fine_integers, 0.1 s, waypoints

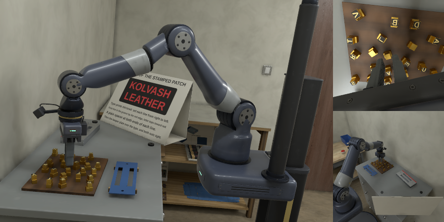R 606 241 1007, 0 1 -100, 39 -92 -1, 18. Base. Camera 377 1059 1379, -5 -97 -23, -99 2 11
60621,24119,100734,-30730,-6186,-55,1827,0,0,0

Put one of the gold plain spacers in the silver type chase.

60689,24248,99001,-30808,-6191,-42,1827,2,-9,-2
